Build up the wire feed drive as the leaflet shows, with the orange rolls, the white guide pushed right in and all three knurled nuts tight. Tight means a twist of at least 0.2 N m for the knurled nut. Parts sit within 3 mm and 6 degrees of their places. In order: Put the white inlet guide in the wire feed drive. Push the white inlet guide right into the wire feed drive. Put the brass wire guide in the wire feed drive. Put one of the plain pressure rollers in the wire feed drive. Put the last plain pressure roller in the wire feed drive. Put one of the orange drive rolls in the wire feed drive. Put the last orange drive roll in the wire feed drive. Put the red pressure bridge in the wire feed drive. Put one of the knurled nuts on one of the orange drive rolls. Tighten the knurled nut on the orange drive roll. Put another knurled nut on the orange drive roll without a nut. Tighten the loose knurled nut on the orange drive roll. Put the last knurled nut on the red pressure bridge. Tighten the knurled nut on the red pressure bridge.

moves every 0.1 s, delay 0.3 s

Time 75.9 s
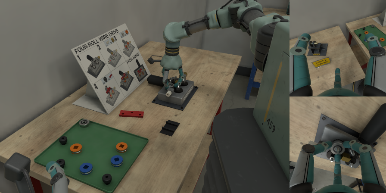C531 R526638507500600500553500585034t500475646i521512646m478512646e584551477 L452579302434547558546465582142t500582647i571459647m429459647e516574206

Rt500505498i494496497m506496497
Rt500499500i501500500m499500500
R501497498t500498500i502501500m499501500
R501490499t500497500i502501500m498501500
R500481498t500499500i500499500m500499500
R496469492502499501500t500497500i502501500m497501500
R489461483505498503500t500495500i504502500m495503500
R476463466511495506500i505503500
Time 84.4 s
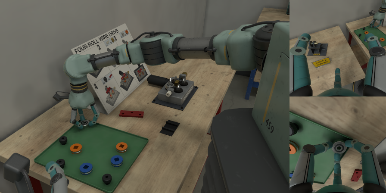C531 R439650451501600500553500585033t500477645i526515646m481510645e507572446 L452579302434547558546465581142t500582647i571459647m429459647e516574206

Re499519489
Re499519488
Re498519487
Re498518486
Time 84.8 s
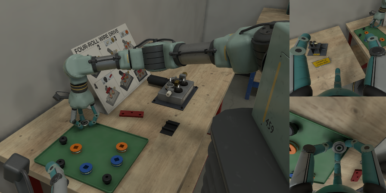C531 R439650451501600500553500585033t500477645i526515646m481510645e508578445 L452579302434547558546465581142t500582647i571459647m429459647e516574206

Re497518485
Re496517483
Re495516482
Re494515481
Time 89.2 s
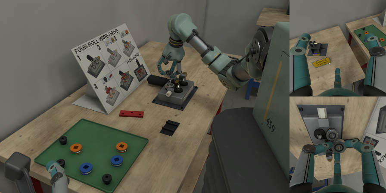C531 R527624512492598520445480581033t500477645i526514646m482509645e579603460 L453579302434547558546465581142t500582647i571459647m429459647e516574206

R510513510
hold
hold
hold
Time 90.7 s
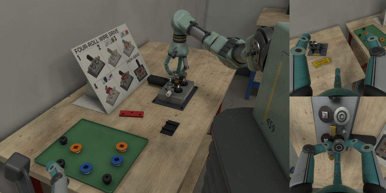C531 R535630524499600500438500578033t500476646i526513646m482509645e578586470 L452579302434547558546465582142t500582647i571459647m429459647e516574206

R501506499
R501506499
R501506499
R501506498
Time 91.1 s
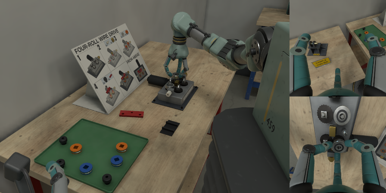C531 R535632524499600500438500578033t500476646i526514646m482509645e578588469 L452579302434547558546465582142t500582647i571459647m429459647e516574206

R501506498
R501506498
R501506498
R501506498
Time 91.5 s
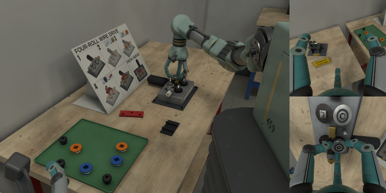C531 R535635524499600500438500578033t500476646i526513646m482509646e578589469 L452579302434547558546465582142t500582647i571459647m429459647e516574206

R501508498
R501497499m511492494
hold
hold
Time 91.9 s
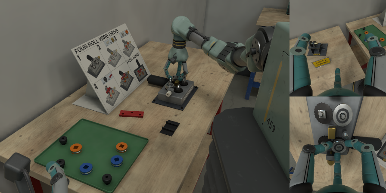C531 R535636524499600501438499578032t500477646i526513646m483509645e578590468 L453579302434547558546465582142t500582647i571459647m429459647e516574206

hold
hold
Ri480486490m509491495
hold
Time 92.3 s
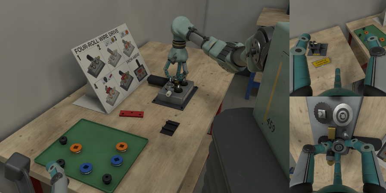C531 R535636524500600500438500578032t500476646i527513646m483509645e578589469 L452579302434547558546465582142t500582647i571459647m429459647e516574206

R501496498
hold
hold
R502498498
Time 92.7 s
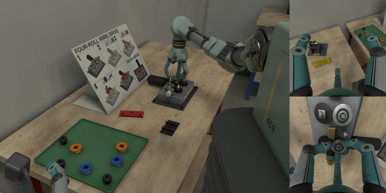C531 R535636524499600500438499578033t500476646i526513646m482509645e578589469 L452579302434547558546465582142t500582647i571459647m429459647e516574206

R502500498
R501502498
R501504498
R501505498
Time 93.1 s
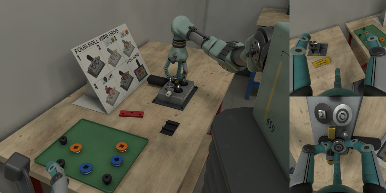C531 R535636524499600500438499578033t500476646i526514646m482508646e578589469 L452579302434547558546465582142t500582647i571459647m429459647e516574206

R502507498
R501498499
hold
hold
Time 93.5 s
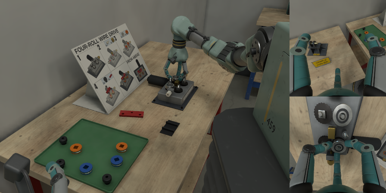C531 R535636524499600501438499578032t500476646i526514646m482508645e578589469 L453579302434547558546465581142t500582647i571459647m429459647e516574206

hold
hold
hold
R502498498
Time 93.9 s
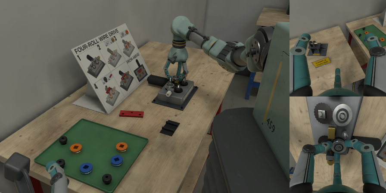C531 R535636524500600500438499578032t500476646i526514646m482508645e578589469 L452579302434547558546465582142t500582647i571459647m429459647e516574206

R502497498t500515493i482485490m510494495
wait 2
R501498498
R501500498
R501502498
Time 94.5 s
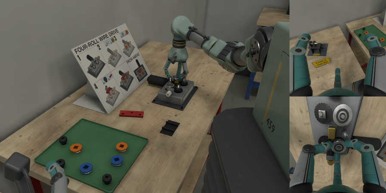C531 R535636524499600500438499578032t500476645i526514646m482509645e578589469 L452579302434547558546465582142t500582647i571459647m429459647e516574206

R501504498
R501506498
R501498499500500500500
hold
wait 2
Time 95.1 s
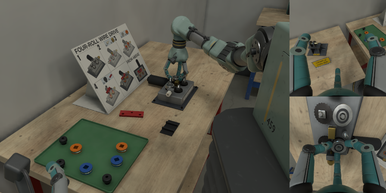C531 R535636524499600501438499578032t500476645i526514646m482509645e578589469 L453579302434547558546465581142t500582647i571459647m429459647e516574206

hold
hold
hold
R502499498
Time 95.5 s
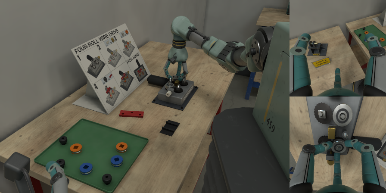C531 R535636524500600501438499578032t500476645i526514646m482509645e578589469 L452579302434547558546465582142t500582647i571459647m429459647e516574206

R502500498
R501501498
hold
R501501498
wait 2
R502499499
R502499498i482484489m509493496
hold
R501498497
hold
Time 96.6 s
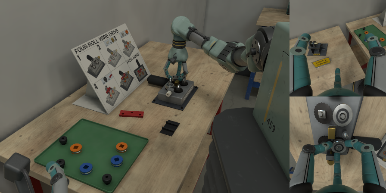C531 R535636524500600501438499578032t500476645i526514646m482509645e578589469 L452579302434547558546465582142t500582647i571459647m429459647e516574206

R501497498
hold
R501498499
R501499499
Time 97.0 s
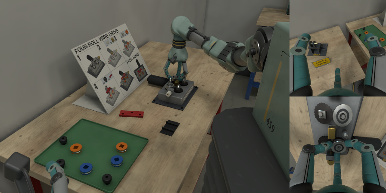C531 R535636524500600501438499578033t500476645i526513645m482509645e578589469 L452579302434547558546465582142t500582647i571459647m429459647e516574206

R501500499
R501501499
hold
R500501498
hold
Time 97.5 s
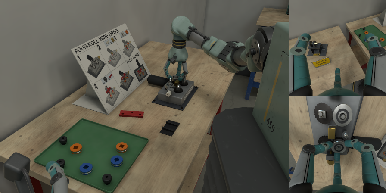C531 R535636524500600501438499578033t500476645i526513645m482509645e578589469 L452579302434547558546465581142t500582647i571459647m429459647e516574206

R500499500
R501499500
hold
R502498499
hold
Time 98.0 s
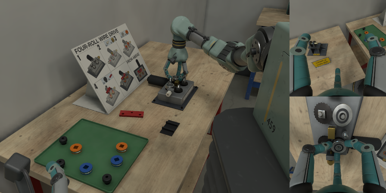C531 R535636524500600501438499578033t500476645i526513645m482508645e578589469 L453579302434547558546465582142t500582647i571459647m429459647e516574206

R503497499
R503496499
R504497498
R503499498
R503500498t501516493i481485490m508493496
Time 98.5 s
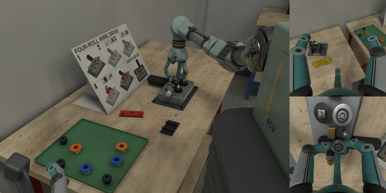C531 R535636524500600501438499578033t500476646i526513645m482508645e578589469 L452579302434547558546465582142t500582647i571459647m429459647e516574206

R502502499
R501502499
R501503499499500500500
R501503499
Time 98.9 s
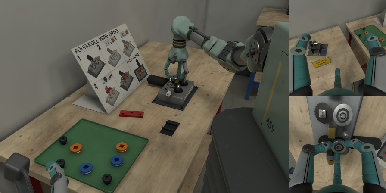C531 R535636524499600501438499578033t500476645i526513645m482508645e578589469 L452579302434547558546465582142t500582647i571459647m429459647e516574206

hold
R502502499
R503500498
R503499496
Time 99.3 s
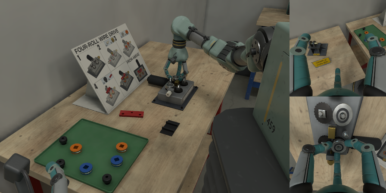C531 R535636524499600501438499578032t500476645i526513645m482508645e578589469 L452579302434547558546465581142t500582647i571459647m429459647e516574206

R504499497
R503498496
R501498498t501516493i481485490m507492496
R500499499
R500500499
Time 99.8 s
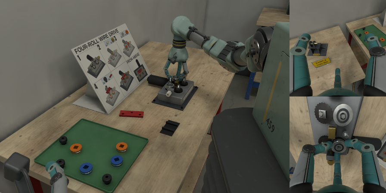C531 R535636524499600500438499578032t500476645i526513645m483509645e578589469 L452579302434547558546465582142t500582647i571459647m429459647e516574206

R501501499
Rt501515494
R501502498
R501501497
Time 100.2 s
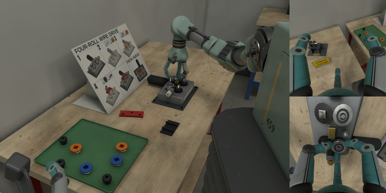C531 R535636524500600500438499578032t500477645i526513646m482509646e578589469 L453579302434547558546465581142t500582647i571459647m429459647e516574206

R500500496t501516493i481485490m507492496
hold
R500499497
R500498497
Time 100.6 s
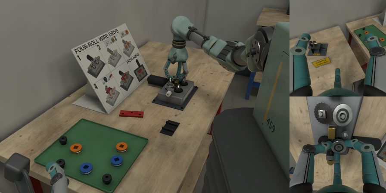C531 R535636524500600501438499578033t500476646i526513645m482509645e578589469 L452579302434547558546465582142t500582647i571459647m429459647e516574206

R500498498
R500499498
R500500498
hold
R500501498
hold
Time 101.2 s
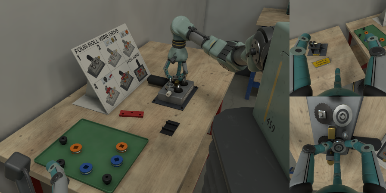C531 R535636524500600500437500578033t500476646i525514645m481508646e578589469 L452579302434547558546465582142t500582647i571459647m429459647e516574206

R498500498
R500499499
hold
R501500499
hold
R500501499
hold
R500500500
R499499501t501516493i483484490m508493496
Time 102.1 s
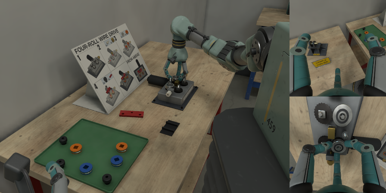C531 R535636524500600500437500578033t500476646i525513645m481508645e578588469 L452579302434547558546465582142t500582647i571459647m429459647e516574206

hold
R500497501
R501498500
R501499499
hold
